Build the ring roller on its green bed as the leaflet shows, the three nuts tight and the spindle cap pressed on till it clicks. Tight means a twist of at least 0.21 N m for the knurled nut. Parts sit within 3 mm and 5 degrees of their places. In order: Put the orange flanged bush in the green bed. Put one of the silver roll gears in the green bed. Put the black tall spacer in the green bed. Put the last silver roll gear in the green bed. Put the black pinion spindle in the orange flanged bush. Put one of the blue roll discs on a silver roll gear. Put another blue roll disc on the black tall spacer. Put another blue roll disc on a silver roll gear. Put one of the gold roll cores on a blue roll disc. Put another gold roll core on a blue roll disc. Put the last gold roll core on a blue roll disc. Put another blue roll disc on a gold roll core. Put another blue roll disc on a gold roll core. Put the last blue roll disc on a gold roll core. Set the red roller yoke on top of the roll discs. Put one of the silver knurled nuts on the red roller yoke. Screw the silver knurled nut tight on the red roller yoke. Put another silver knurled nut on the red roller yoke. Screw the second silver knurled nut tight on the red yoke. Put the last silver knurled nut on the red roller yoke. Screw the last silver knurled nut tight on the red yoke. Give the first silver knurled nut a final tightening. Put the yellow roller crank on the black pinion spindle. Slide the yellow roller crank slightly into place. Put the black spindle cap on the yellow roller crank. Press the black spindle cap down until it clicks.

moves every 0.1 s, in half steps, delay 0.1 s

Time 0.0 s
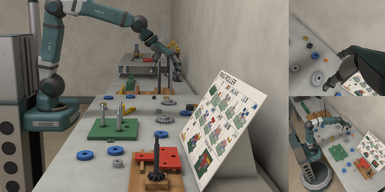C514 R523550589500600499600500498096t515488623i521606624m504606625e407482589

hold
R500498500
R500492500e500492500
R500482500e500482500
R500474500e500472500
R500466500e500464500
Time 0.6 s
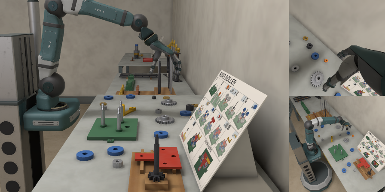C514 R523548589500600499600500498096t515488623i521606624m504606625e407480589

R500458500e500458500
R500450500e500456500
R500444500e498456501
R500448500e498456501
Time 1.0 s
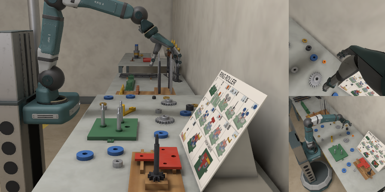C514 R523540589500600499600500498096t515488623i521606624m504606625e407472589

R500456500e500456500
R499458498e500456500
R500454500e500456500
R500456500e500456500
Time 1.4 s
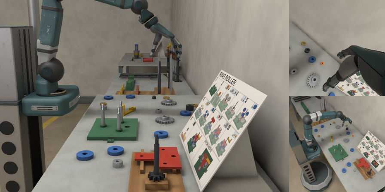C514 R523530589500600499600500498096t515488623i521606624m504606625e406463589

R500458500e500456500
R500460500e500456500
R500456500e500456500
R500456500e500456500
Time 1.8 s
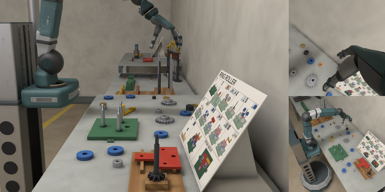C514 R523519589500600499600500498096t515488623i521606624m504606625e406452589

R500454500e500456500
R500456500e500456500
R500458500e500456500
R500456500e500456500
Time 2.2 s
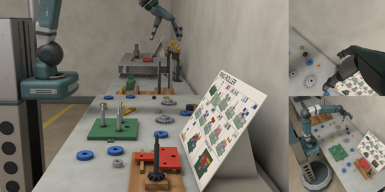C514 R523510589500600499600500498096t515488623i521606624m504606625e406443589

R500458500e500456500
R500456500e500456500
R499456498e500456500
R500454500e500456500
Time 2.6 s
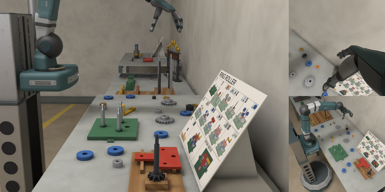C514 R523501589500600499600500498096t515488623i521606624m504606625e406434589

R500456500e500456500
R500458500e500456500
R500456500e500456500
R500456500e500456500
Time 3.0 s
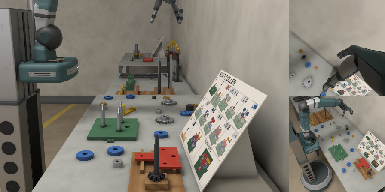C514 R523493589500600499600500498096t515488623i521606624m504606625e406427589

R500458500e500456500
R500458500e500456500
R500456500e500456500
R500456500e500456500
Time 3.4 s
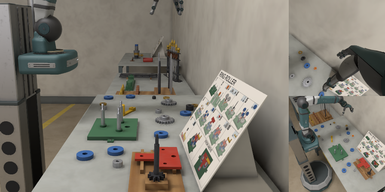C514 R523485589500600499600500498096t515488623i521606624m504606625e406418589

R500464500e502456499
R500474500e503462501
R502484499e502476499
hold
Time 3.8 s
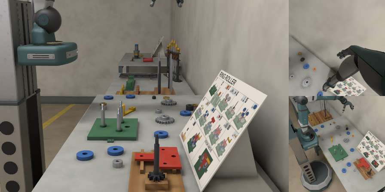C514 R523477589500600499600500498096t515488623i521606624m504606625e407409589

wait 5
Ri501500500m501500500
Ri502500500
Rm502500500
hold
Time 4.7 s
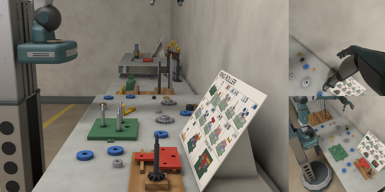C514 R523476589500600499600500498096t515488623i523605624m505606625e407408589

hold
Ri501500500
hold
R502500499t500504501i500494501m500495500
R515514498t500511501i500485501m500488500
R534534499t500512501i500486501m500488500
R552556497t500513500i500489500m500488500
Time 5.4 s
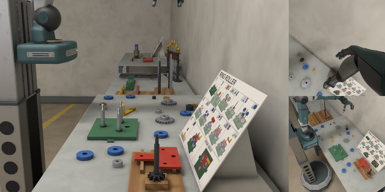C514 R525478589500600499600500498086t515495624i524595626m506598625e408408589

R562570499t500511500i500489500m500488500
R563582498t500512500i500489500m500488500
R563588498t500513500i500489500m500488500
R561592497502502499500t500504500i500500499m500499500
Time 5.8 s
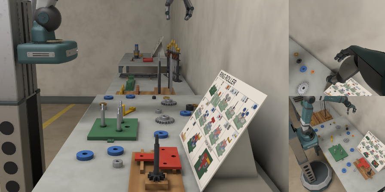C514 R537493588499600499600501498058t515509624i524581626m506584625e422411589

R558596496t501513499i500495499m500495499
R551598496t500503500i500498500m500496500
R546602496
R543604498t500506499i500496500m500496499
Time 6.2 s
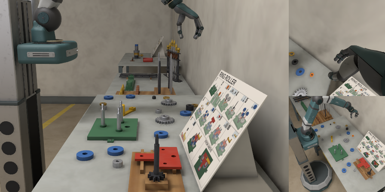C514 R548513588499600500600501497043t516519624i524577625m506578625e439419588

R538604498t500499500i500499500m500499500
R531606498
R527608498i500502500
R522610499
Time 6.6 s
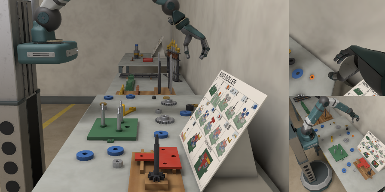C514 R557537587499600500600501497042t515518624i524576625m506576625e457432587

R518610499
R511610498
R506610499
R502612499502502499500
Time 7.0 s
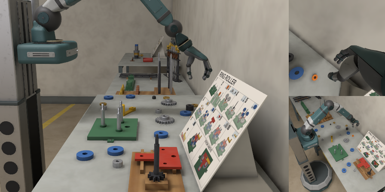C514 R559557587499600500600501497044t515518624i524577625m506576625e465442587

R497612499
R495602499
R490590499
R490572499
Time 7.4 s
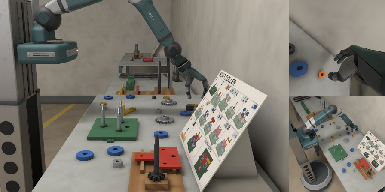C514 R559579587499600500600501496044t515518624i524577625m506576625e474457587

R491556501
R494532501
hold
R500500500
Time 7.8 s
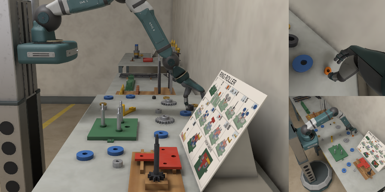C514 R557589587500600500600500496044t515518624i524577625m506576625e477465587

hold
hold
R500514500
R499530498
R499540498
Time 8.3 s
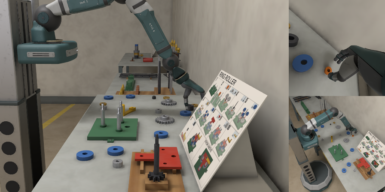C514 R557591587500600500600500496044t515518624i524577625m506576625e477466587

R499540498
R500534500
R500524500
R498514501
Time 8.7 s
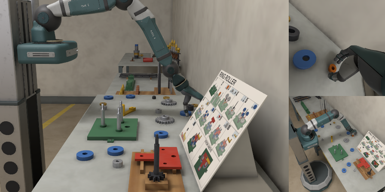C514 R557599587500600500600500496044t515518624i524577625m506576625e479472586

hold
hold
hold
Rt500505500i500495500m500495500
hold
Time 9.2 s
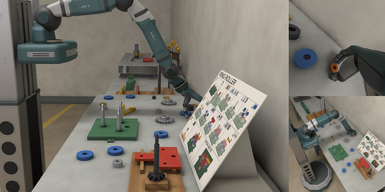C514 R557600587500600500600500496043t515518624i524576625m506576625e480474586

Rt500505500m500495500
Rt500504500i500496500m500495500
Rt500504500i500496500m500495500
Ri500496500m500495500
